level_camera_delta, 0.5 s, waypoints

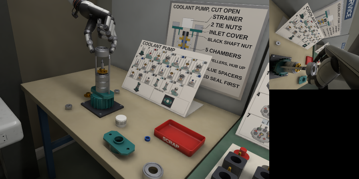R -122 183 790, 11 81 -57, 98 -1 19, 34, tips 22 28 176, 22 103 178, 9 64 89, -15 61 80, -31 59 72. Base. Camera 457, 3 41 91, 100 -7 0

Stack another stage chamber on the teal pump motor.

R500511501500500500485t502516498i501486497m500500500r500500500l501500500 B500500500
